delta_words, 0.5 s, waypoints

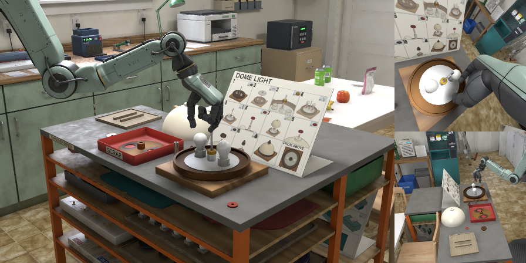R 12 431 1358, -18 98 8, 96 19 -22, 21, tips 20 28 148, 20 83 149, 8 52 89, -13 48 79. Base. Camera 606, 0 31 95, 100 1 0

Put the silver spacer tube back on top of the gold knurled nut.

R left 81 down 31 away 75 tipaway 3 ccw 9 tipright 8 close 9t500505500i500495500m500500500r500500500 B500500500
